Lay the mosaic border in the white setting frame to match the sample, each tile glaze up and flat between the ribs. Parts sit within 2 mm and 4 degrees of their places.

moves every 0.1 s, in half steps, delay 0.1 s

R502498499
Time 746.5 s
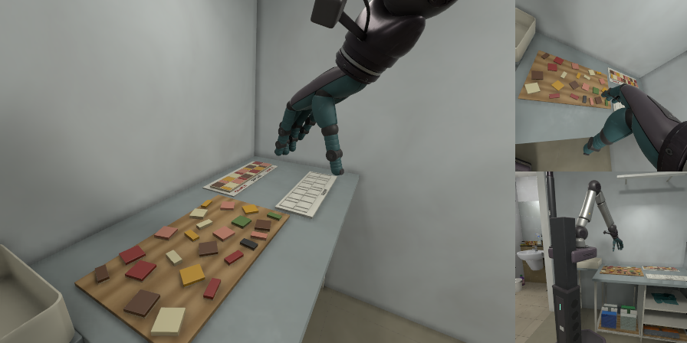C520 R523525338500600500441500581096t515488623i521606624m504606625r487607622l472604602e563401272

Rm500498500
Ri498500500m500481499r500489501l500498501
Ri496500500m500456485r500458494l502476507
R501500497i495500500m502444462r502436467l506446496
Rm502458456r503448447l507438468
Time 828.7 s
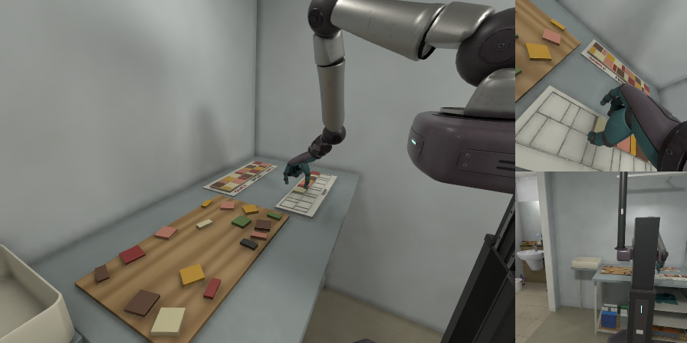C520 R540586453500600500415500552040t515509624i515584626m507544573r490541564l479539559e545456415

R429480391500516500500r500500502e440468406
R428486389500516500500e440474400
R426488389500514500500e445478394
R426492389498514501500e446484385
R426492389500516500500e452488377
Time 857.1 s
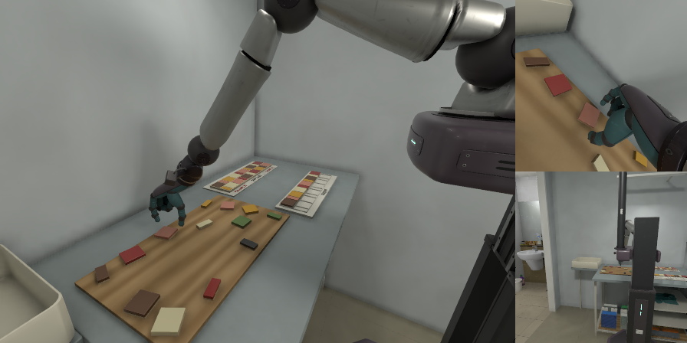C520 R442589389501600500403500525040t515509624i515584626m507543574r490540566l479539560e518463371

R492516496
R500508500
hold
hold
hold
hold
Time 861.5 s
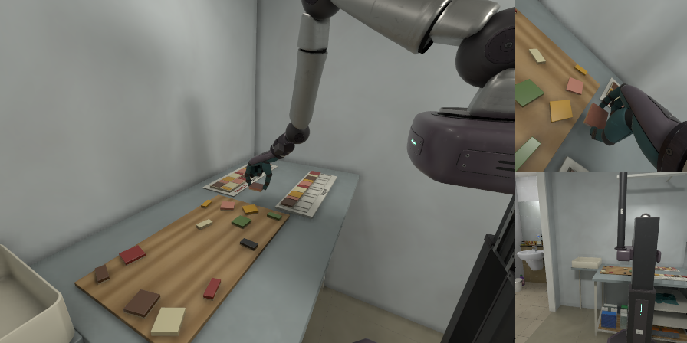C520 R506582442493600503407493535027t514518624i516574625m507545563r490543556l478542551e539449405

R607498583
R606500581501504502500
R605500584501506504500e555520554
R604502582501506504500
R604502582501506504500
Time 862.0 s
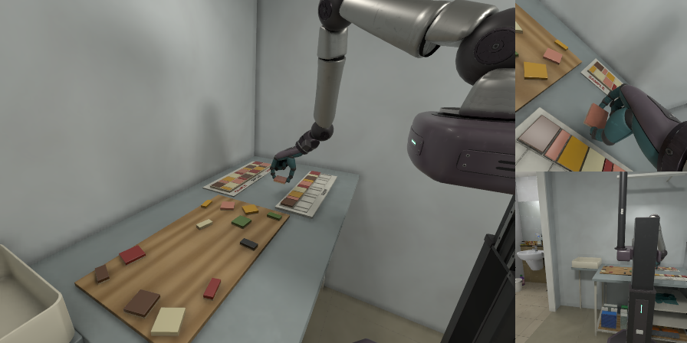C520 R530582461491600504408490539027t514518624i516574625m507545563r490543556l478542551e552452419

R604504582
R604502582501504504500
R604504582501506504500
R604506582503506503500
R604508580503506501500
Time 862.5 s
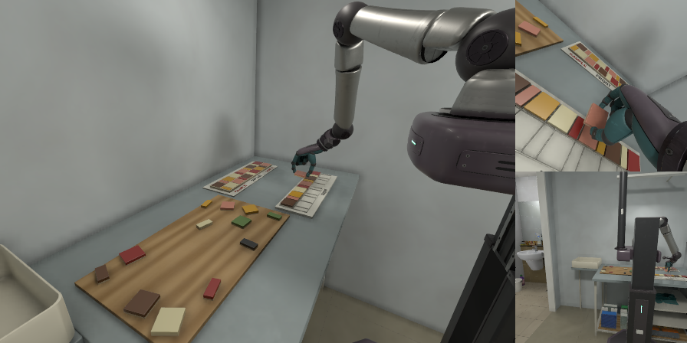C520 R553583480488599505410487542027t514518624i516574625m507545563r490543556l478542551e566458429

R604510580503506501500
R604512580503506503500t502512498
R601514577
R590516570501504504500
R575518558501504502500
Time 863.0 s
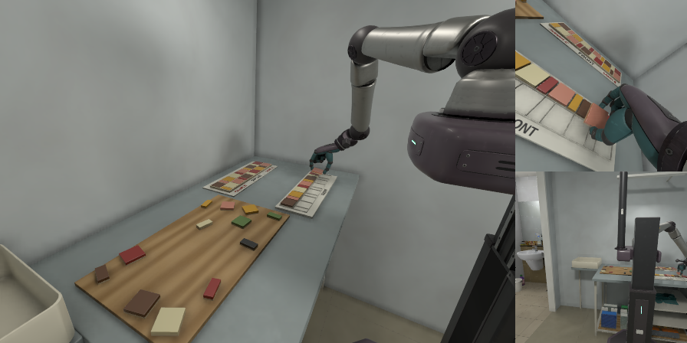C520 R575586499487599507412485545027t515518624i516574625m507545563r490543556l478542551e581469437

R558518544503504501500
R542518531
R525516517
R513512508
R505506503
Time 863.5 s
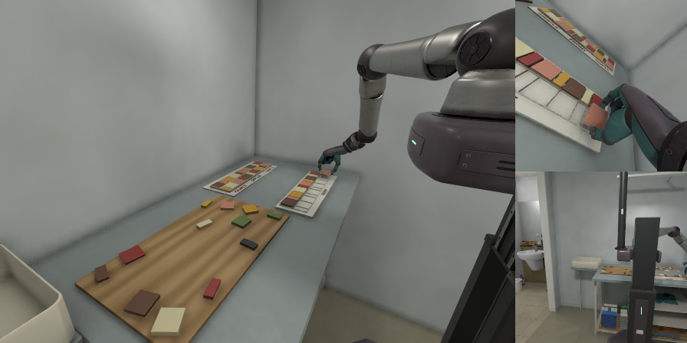C520 R586591507486599507413484547027t515518624i516574625m507545563r490543556l478542551e591480440

hold
hold
R501498497
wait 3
R499498496
R498498494
hold
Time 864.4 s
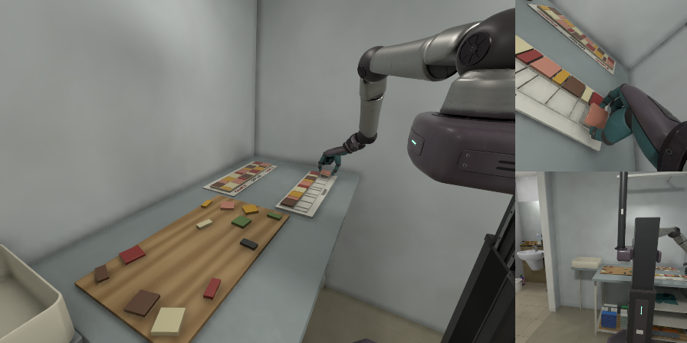C520 R586591508486599508413484547027t515518624i516574625m507545563r490543556l478542551e591481440

hold
hold
R499504498
R499510498500498500500
R499512498
R501508497
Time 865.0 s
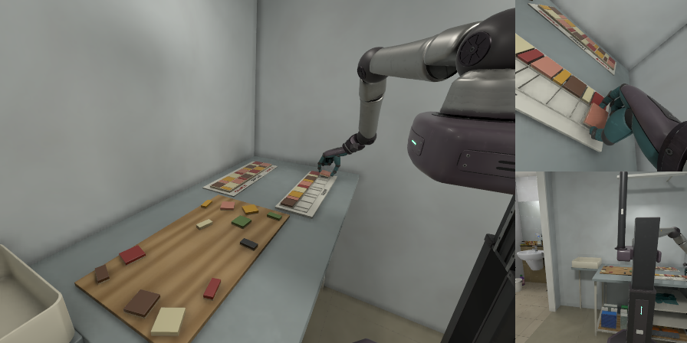C520 R586593508486599508413484546027t515518624i516574625m507545563r490543556l478542551e591482440

R501504497
hold
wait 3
R502500499t500506499i500494499
R502502499t499500500i500499500
Rt500498500i500502500
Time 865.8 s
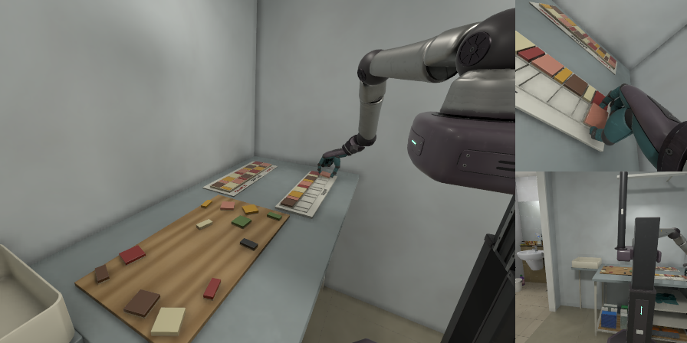C520 R586594508486599508413484546027t515517624i516574625m507545563r490543556l478542551e592483440

Rt500496500i500504500
Rt500493500i500510500m500499503r500499502l500499501
R499496496i500510500m500499507r500496504l501498504
R496482495t500496500i500510500m500498507r500499505l500499503
R490468489i500502500m500499507r500499503l501498505
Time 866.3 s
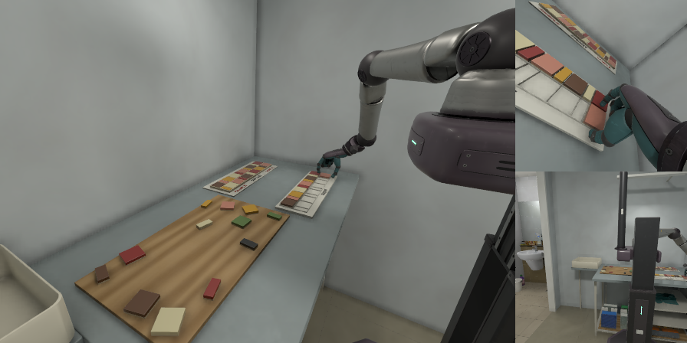C520 R586594508486599508413484546037t515511624i515583625m507544566r490542557l478541552e592484440

R469458468498502501500i500499500m500500505r500501505l500500503
R444458445498504501500l500500503
R420464423496506499500t500501500l500500502
R410470411496506499500m500500501r500500502
R405478407496506499500
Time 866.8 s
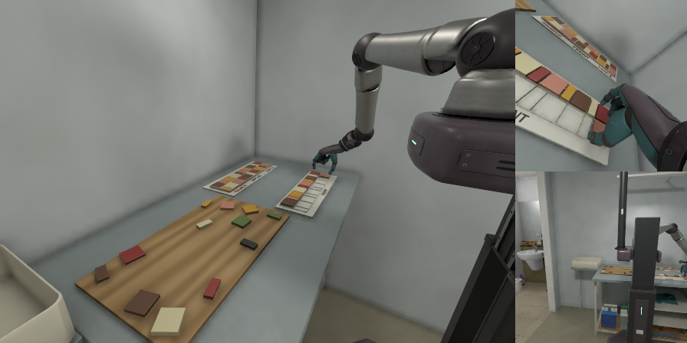C520 R577587500486599507414485548040t515509624i515584625m507543573r490541564l478540557e584471438

R404482405496506499500l501500501
R402486406496506499500r500499501
R404488405496506499500
R402488406496504499500l500499501
R404490405496504499500
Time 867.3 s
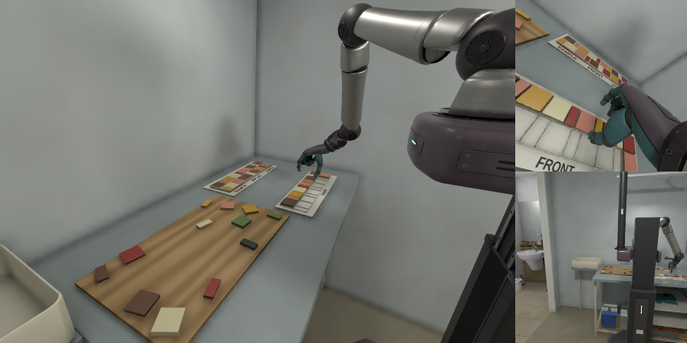C520 R556583479487599505416487553039t515510624i515584625m507543574r490540566l479540559e569457430

R402492406496506499500
R402494406496506499500
R402494406496506499500
R404494405496506499500e430480439
R404494405496506499500e428484433
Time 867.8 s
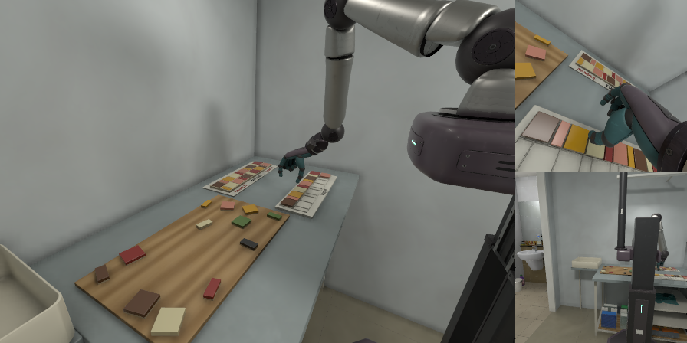C520 R533581458488599502418489557039t515510624i515584625m507543574r490540566l479539560e555450420

R404496405496506499500e430488428
R402496406496506501500e434490425
R402498406496506499500e437492422
R403498408496506499500e440494419
R405500407496506499500e442498412
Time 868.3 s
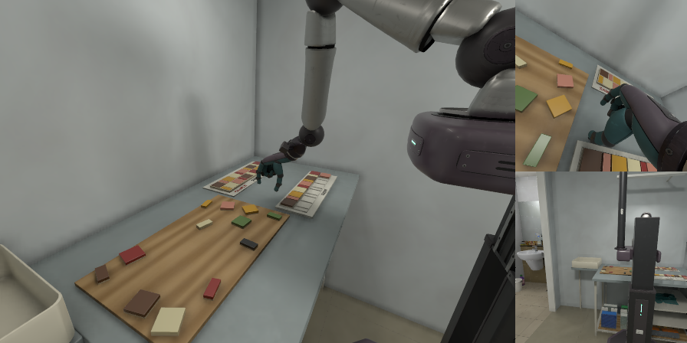C520 R511581437488599499421491561039t515510624i515584625m507543574r490540566l479539560e539447403

R405500407496506501500e444502407
R404500405496506501500
R402500406496506501500
R405500407496506499500
R403502408496506499500
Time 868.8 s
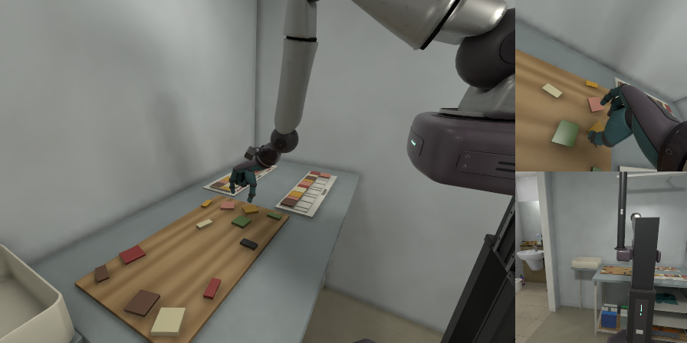C520 R489581416488599496424493565039t515510624i515584625m507543574r490540566l479539560e527447383

R405502407496506499500
R405504407496506501500
R405502409498506501500
R405504409498506501500
R405504407496506501500
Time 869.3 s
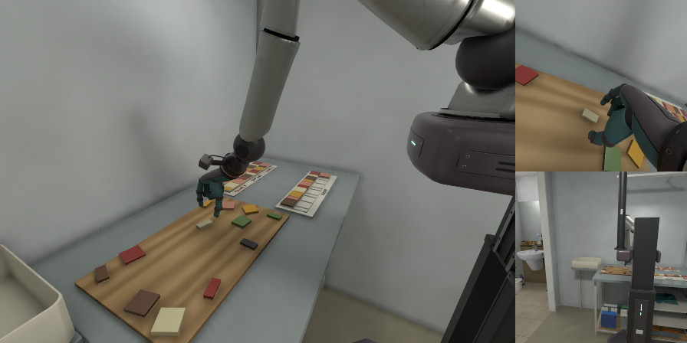C520 R467582395488599493428496569039t515510624i515584625m507543574r490540566l479539560e520451359

R405506407496506501500
R403506409496506501500
R403508409496506501500
R403508408496506501500
R405512407496506501500
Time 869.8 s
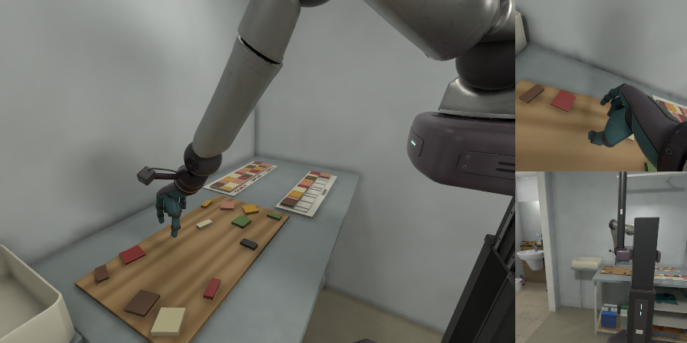C520 R445584374488599491431498572039t515510624i515584625m507543574r490540566l479539560e519465329

R407514408496506501500
R418516417
R431518430498504501500
R449520447
R463522464499502503500
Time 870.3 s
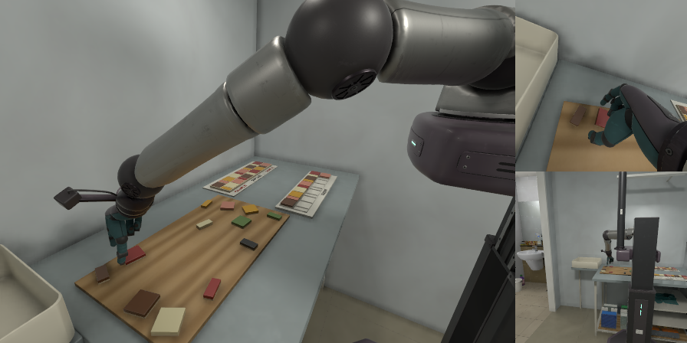C520 R425587354487599489434500575039t515510624i515584625m507543574r490540566l479539560e523491315

R481520479499502503500
R492514490
R499508498
hold
hold
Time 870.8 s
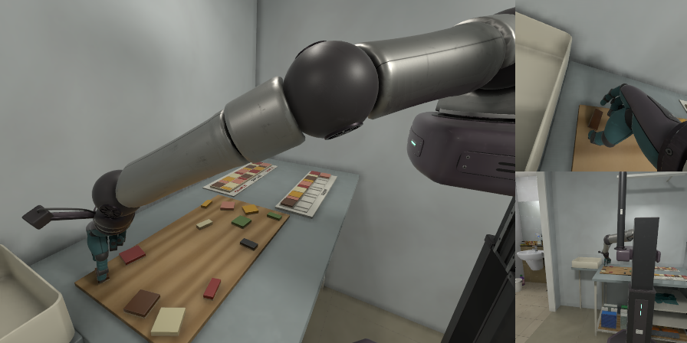C520 R419592349486598489435500576039t515510624i515584625m507543574r490540566l479539560e523500318

hold
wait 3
R505496503
R506496504
hold
hold
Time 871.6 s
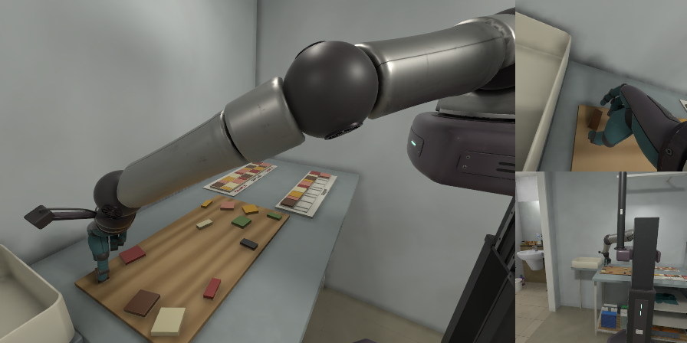C520 R420592349486598488435500576039t515510624i515584625m507543574r490540566l479539560e523500318

hold
R504510501t500505500i500495500
R504522501
R505524503i500495500
Rt500504500i500495500
R503502501i500495500
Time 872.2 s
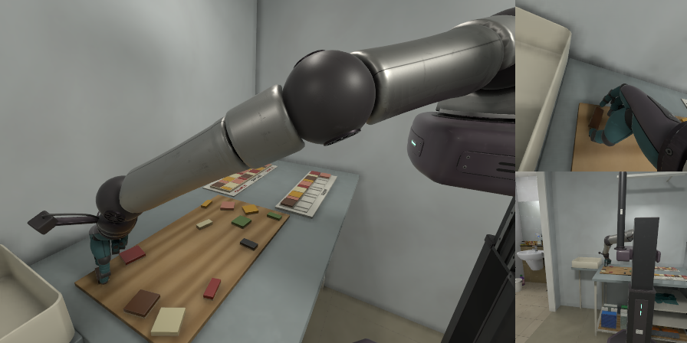C520 R420595350486598489435500576032t515514624i515580625m507543574r490540566l479539560e523502319

Rt500503500i500495500
Rt500504500i500495500
Rt500501500i500499500
Rt500505499i500495499m500500499r500500499l500500499
Rt501510499i501491499m500500497r500500497l501500497
Rt501511498i501489498
R504496501t501512498i501488498m500500497r500500497l501501497
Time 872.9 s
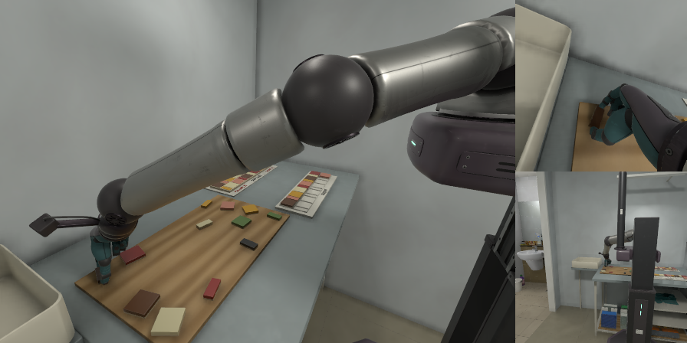C520 R420596350486598488435500576026t515518624i515574625m507543572r490540564l479539558e523503319

R505484503m500500497r500500497l501501497
R511468509m500500497
R533456529m500500497r500500497l500500498
R560454556501496502500m500500497r500500497l500500498
R584462578
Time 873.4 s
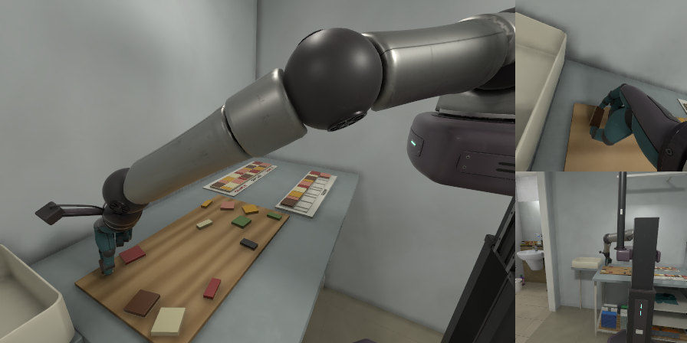C520 R423590353486598488435500576026t515518624i515574625m507543568r490540560l479540554e523497316

R597470586503494501500m500500497r500501498l500501498
R603478591503494501500
R604482593503492501500
R604486593503492501500t500512499m500501498r499501499l500501499
R603486591503492501500
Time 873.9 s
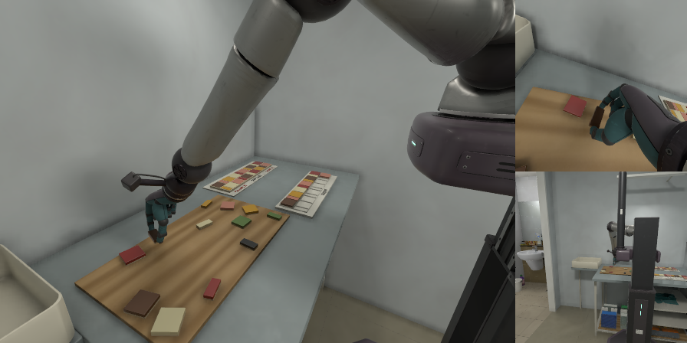C520 R444585373485598489431497573026t515518624i515574625m507544564r491541558l479541552e519469327

R602486589503494501500
R602488589501494502500r500501499e512444641
R603490591501492502500
R603492591501492502500
R601494591501492502500
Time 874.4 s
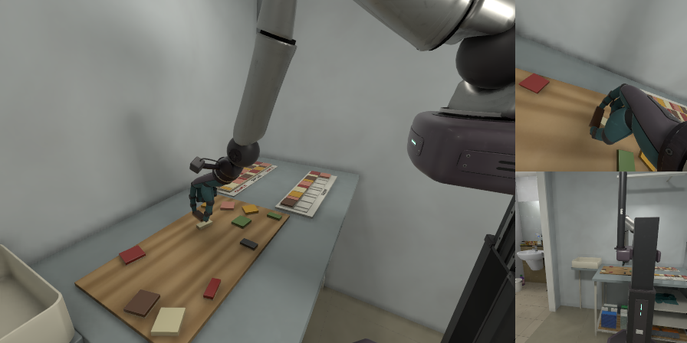C520 R467583393484598491428495569026t514518625i515574625m507544563r490542556l478542551e520452360

R601494591501494502500
R604496593501494502500
R604496593501494502500
R604496594501494502500
R602498593501494502500
